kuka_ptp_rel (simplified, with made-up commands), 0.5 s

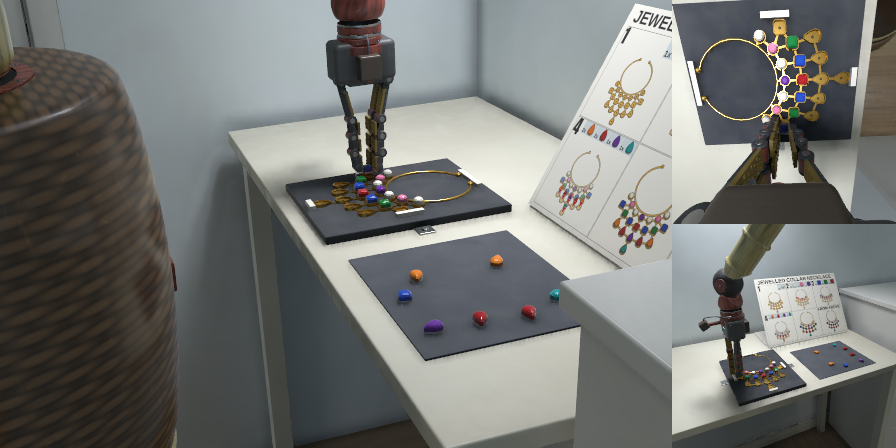R joints -36 60 24 56 0 40 135, 622 424 826, 0 0 -100, -99 16 0, 14. Torso joints 373. Camera 57 -674 1246, 39 83 -39, 89 -44 -6

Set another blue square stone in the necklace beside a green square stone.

PTP_REL {A1 -0.06, A2 0.81, A3 -0.04, A4 -0.51, A5 -0.03, A6 -0.23, A7 0.08}
GRIP(0.0)
